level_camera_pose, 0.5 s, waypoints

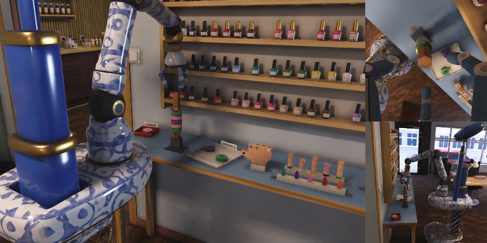R -25 267 1336, 5 100 8, 99 -3 -17, 75, tips 0 -45 147, 40 23 146, -39 23 146. Base. Camera 563, 0 31 95, 100 0 0
R494567584505600508599497483075t500500500i500500500m500500500 B500500500

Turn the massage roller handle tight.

R487551572517593532598488481075i499500501
